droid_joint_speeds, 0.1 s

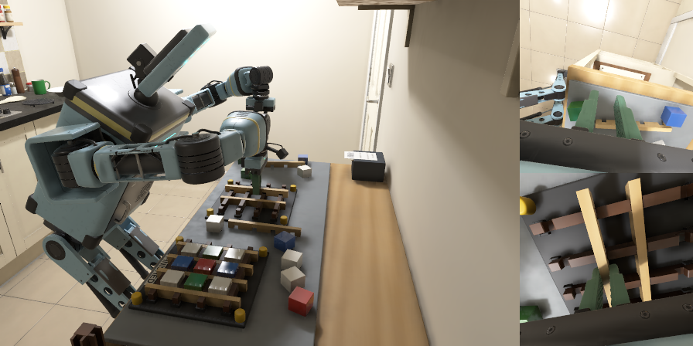R joints 131 9 -93 95 -81 88 -95, 460 29 911, 0 0 -100, 1 -100 0, 11. L joints 124 84 -69 118 102 -112 -53, 381 436 992, -2 1 -100, 100 0 -2, 24. Torso joints 342. Base. Camera 691 -970 1406, -20 90 -39, 98 22 0

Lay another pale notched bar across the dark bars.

[-0.03, 0.00, -0.02, 0.01, -0.03, -0.02, 0.01, 1.00, 0.00, 0.00, 0.00, 0.00, 0.00, 0.00, 0.00, 0.78, 0.000, 0.000, 0.000, 0.00]
